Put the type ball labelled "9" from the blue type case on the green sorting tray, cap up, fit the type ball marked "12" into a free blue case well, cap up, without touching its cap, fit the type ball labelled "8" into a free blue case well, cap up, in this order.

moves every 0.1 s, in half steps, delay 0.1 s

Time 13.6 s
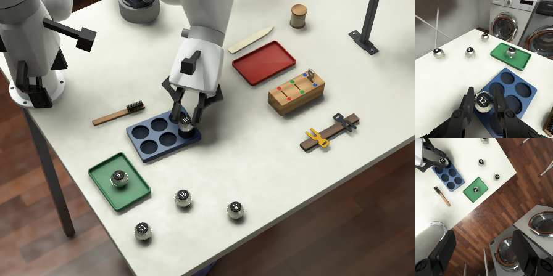C554 R434727440518597486489488401089e403679553 L489788470475553419404500529033e491679581

hold
hold
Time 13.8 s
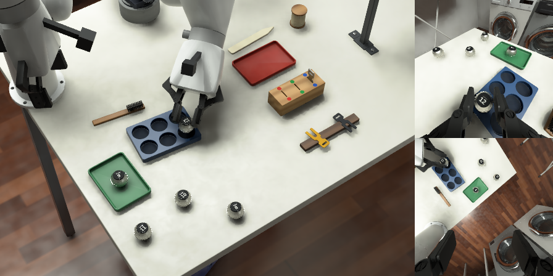C554 R434727440518597486489488401089e403679553 L489789470475553419404500530033e491679581

L500510500
L500520500
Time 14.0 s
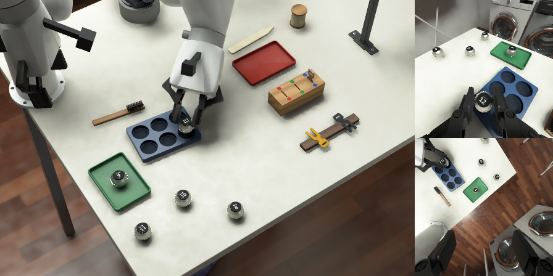C554 R434727440518597486489488401089e403679553 L489789470475553419404500530033e491679581

L500526500
L500520498
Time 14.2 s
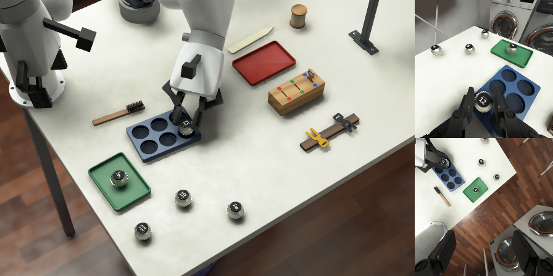C554 R434727440518597486489488401089e403679553 L489791470475553419404500530033e490681580

L500512500
hold
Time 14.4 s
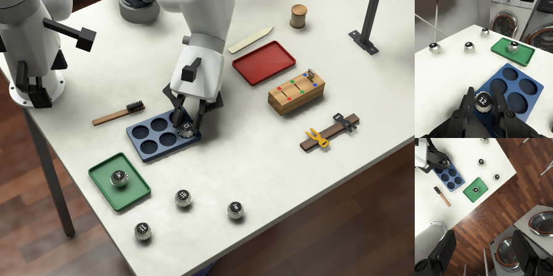C554 R434727440518597486489488401089e403679553 L489793470475553419404500530033e488682579

hold
L500500500500500500515
hold
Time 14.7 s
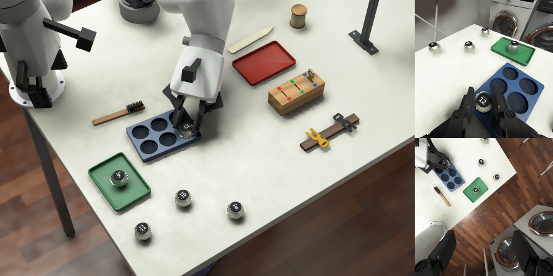C554 R434727440518597486489488401089e403679553 L489793470475553419404500530033e488682579

hold
hold
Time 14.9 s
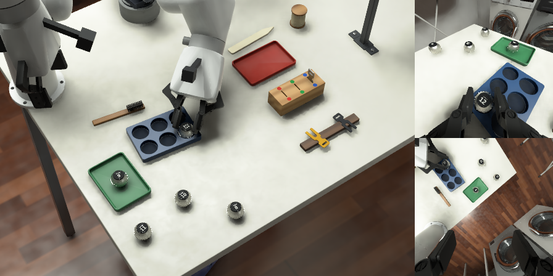C554 R434727440518597486489488401089e403679553 L489793470475553419404500530038e488682579

hold
hold
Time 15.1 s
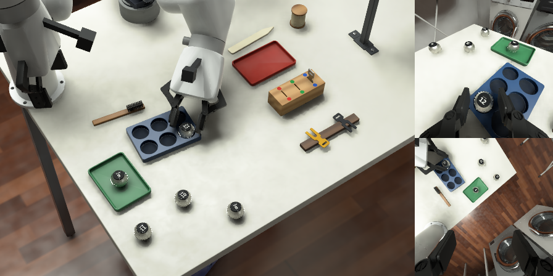C554 R434727440518597486489488401089e403679553 L489793470475553419404500530048e488682579

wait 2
L500482500
L502464498
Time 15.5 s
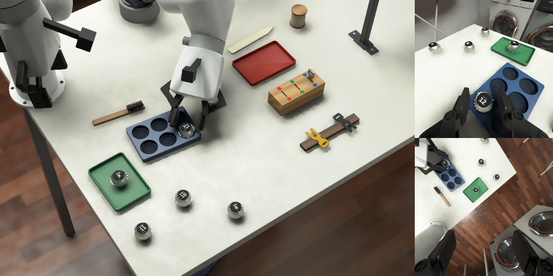C554 R434727440518597486489488401089e403679553 L489793470475553419404500530048e488682579

L511454479500498500500
L522462461500494500504
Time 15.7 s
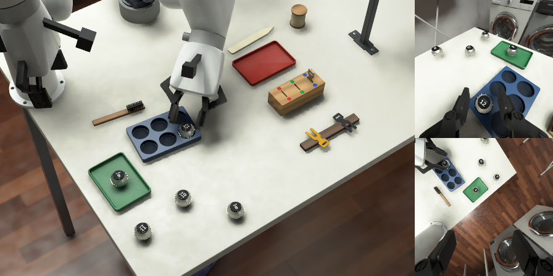C554 R434727440518597486489488401089e403679553 L489789470475553419404500530048e490680580

L537466432500490502500
L546472414500488500507
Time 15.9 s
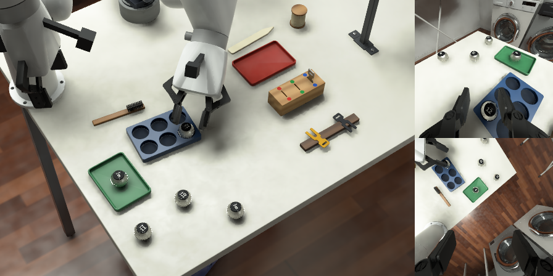C554 R434727440518597486489488401089e403679553 L491785465477553418404500527048e491679579

L555484401500488500500
L553494399500488500503
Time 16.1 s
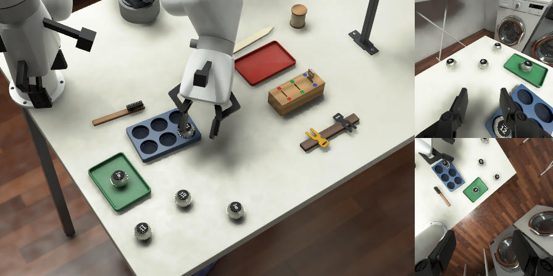C554 R434727440518597486489488401089e403679553 L496783456480553417403500523055e492681575

L555502401500488500500
L553504401500488500500
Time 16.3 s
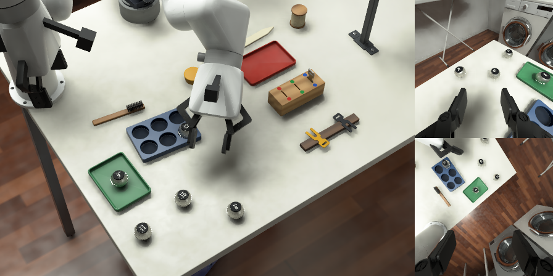C554 R434727440518597486489488401089e403679553 L502783446484553417402500519057e492685569

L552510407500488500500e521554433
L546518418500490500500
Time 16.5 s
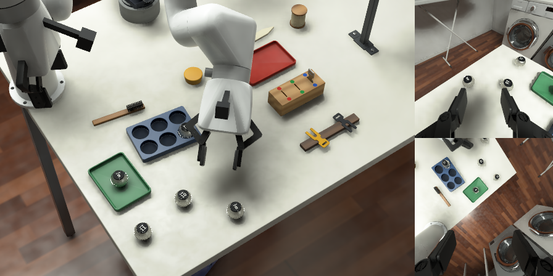C554 R434727440518597486489488401089e403679553 L507783436487553416401500515057e493691563

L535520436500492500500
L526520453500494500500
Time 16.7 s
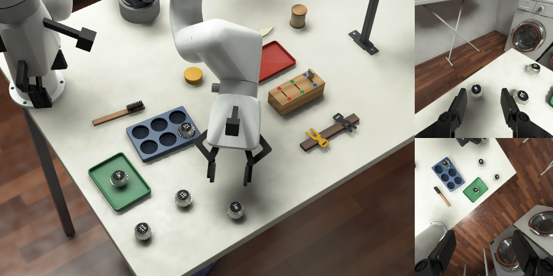C554 R434727440518597486489488401089e403679553 L511785428490553416401500512057e496696556

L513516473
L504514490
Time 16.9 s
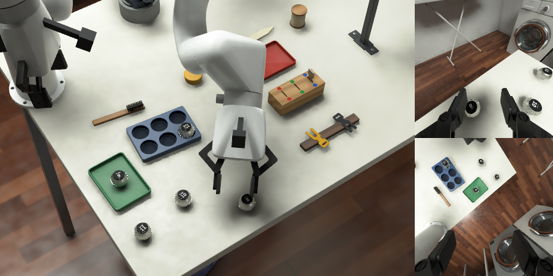C554 R434727440518597486489488401089e403679553 L514787424491553416400500510057e497702551

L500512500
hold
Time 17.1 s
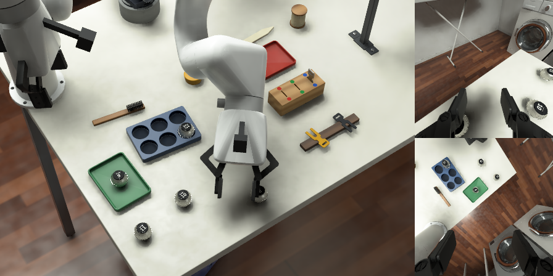C554 R434727440518597486489488401089e403679553 L514788424491553416400500510057e497702551

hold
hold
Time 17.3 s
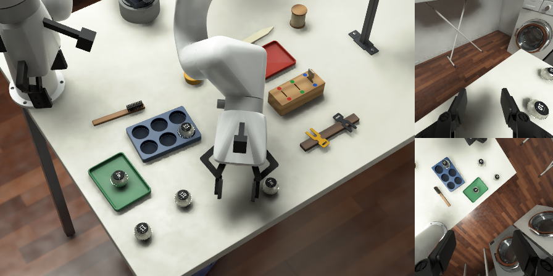C554 R434727440518597486489488401089e403679553 L514789424491553416400500510057e497703551

L511494512500498500500
L527488521
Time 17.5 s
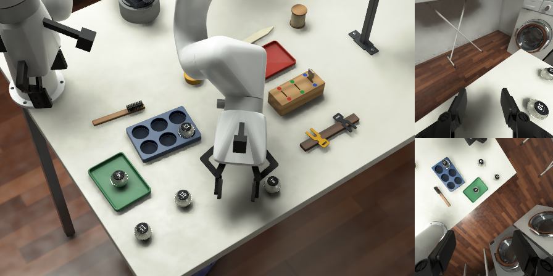C554 R434727440518597486489488401089e403679553 L514788424492553416400500510057e497702551

L548486534
L558494541
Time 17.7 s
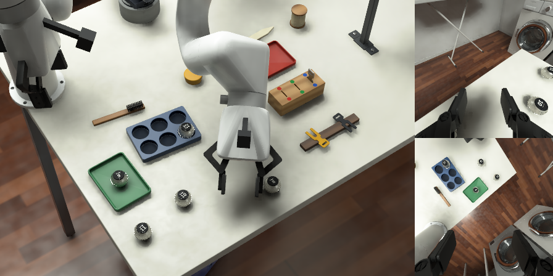C554 R434727440518597486489488401089e403679553 L517787426492553415400500509057e497701552

L550500538
L533502526
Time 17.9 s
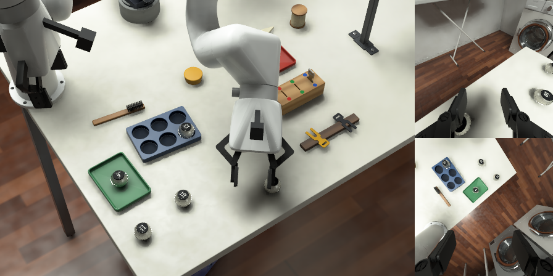C554 R434727440518597486489488401089e403679553 L523787431493553415400500509057e498697554

L519506515
L510512508
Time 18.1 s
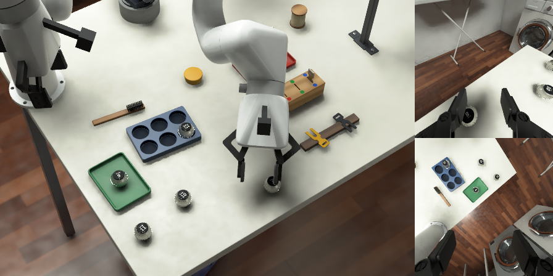C554 R434727440518597486489488401089e403679553 L526787433492553415400500509057e499695555

L500510500
L500506500
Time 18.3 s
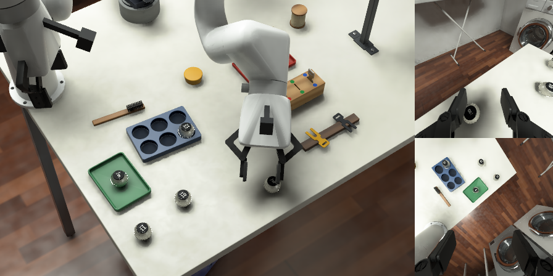C554 R434727440518597486489488401089e403679553 L526788433492553416400500509057e499695555

hold
L500502500
hold
